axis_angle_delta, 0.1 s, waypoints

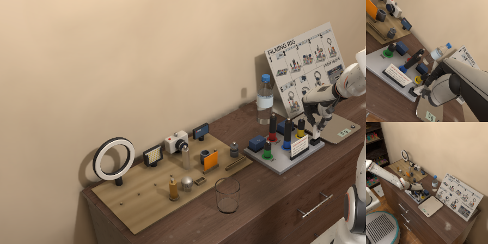R 490 -357 904, 4 -20 -98, 100 2 4, 0, tips 21 52 176, 23 80 178, 9 64 89, -14 60 79, -31 59 72. Base. Camera -320 829 1862, 67 -49 -55, -62 -78 -7

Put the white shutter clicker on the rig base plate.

position: 0.0 0.0 -0.2; rotation: -0.91 -0.26 -0.32 0.3; thumb: 0.6 4.7 -2.4; index: 1.0 -4.6 -2.6; middle: 0.0 0.0 0.0; ring: 0.0 0.0 -0.1; little: 0.1 0.0 0.1
base: 0.0 0.0 0.0
